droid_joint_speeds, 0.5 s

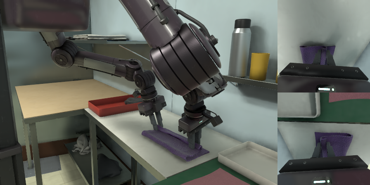R joints 8 39 -31 89 -49 -43 -2, 453 -230 31, 25 11 -96, -97 11 -24, 19. L joints 27 10 -55 70 -41 -55 -4, 474 -34 31, 22 -17 -96, 97 -10 24, 18. Torso joints 871. Base. Camera -168 -621 388, 65 72 -24, 74 -67 0

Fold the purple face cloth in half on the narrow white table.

[0.01, 0.00, 0.01, 0.00, 0.00, 0.01, -0.01, 0.61, 0.00, 0.00, 0.00, 0.01, 0.01, 0.00, 0.00, 0.62, 0.000, 0.000, 0.000, 0.000]
